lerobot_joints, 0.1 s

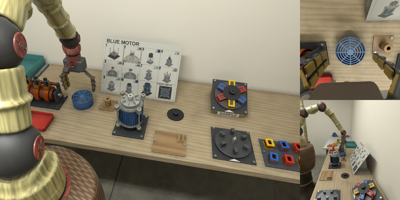R joints -34 24 34 85 0 36 12, 518 332 895, 0 0 -100, 37 -93 0, 126. Torso joints 264. Base. Camera -72 -399 1614, 66 36 -66, 51 -86 4
{"j1.pos": -34.1, "j2.pos": 23.9, "j3.pos": 34.0, "j4.pos": 85.4, "j5.pos": 0.3, "j6.pos": 36.3, "j7.pos": 11.9, "grip.pos": 95, "t1.pos": 263.7, "forward.pos": 0.0, "left.pos": 0.0, "turn_left.pos": 0.0}

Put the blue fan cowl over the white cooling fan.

{"j1.pos": -34.1, "j2.pos": 24.0, "j3.pos": 34.2, "j4.pos": 85.4, "j5.pos": 0.3, "j6.pos": 35.8, "j7.pos": 11.8, "grip.pos": 95, "t1.pos": 263.8, "forward.pos": 0.0, "left.pos": -0.1, "turn_left.pos": 0.0}
